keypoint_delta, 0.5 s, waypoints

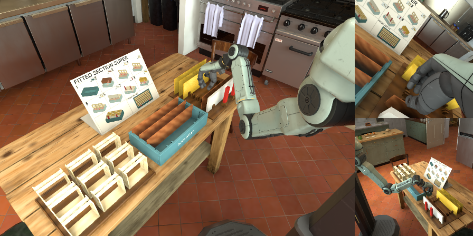R 170 710 993, -2 100 0, -76 -2 65, 14, tips 19 40 148, 30 73 150, 8 73 149, -13 48 80. Base. Camera 871, 2 69 72, 100 -2 0

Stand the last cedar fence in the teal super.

R585516597499500505506500498t500500500i500500500m500500500r500500500 B500500500
